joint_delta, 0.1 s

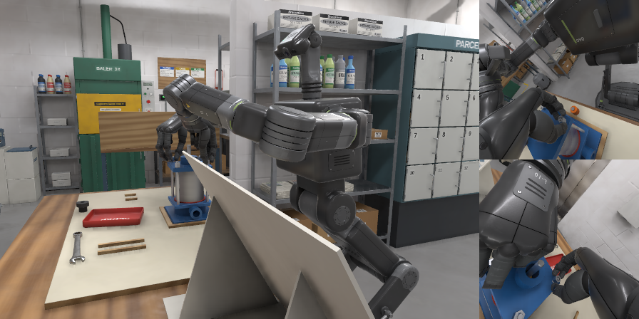R joints 97 36 -74 116 65 -79 53, 477 -43 186, 8 4 -100, 88 47 9, 13, tips 14 33 124, 24 59 125, 6 62 125, -10 42 58, -22 40 53. L joints 95 32 -74 94 129 -86 -60, 394 46 188, -6 -8 -100, 59 80 -10, 11, tips 15 -35 124, 24 -60 125, 6 -60 125, -9 -40 58, -22 -39 53. Torso joints 244. Base. Camera 647 971 343, -35 -92 -16, -93 36 1

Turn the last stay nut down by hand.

R471539527430683626137501t500499500i500503500m500499500r500499502l501500502 L527595469635410683751501t500500500i500500500m500501500r500500500l500500500 B500500500
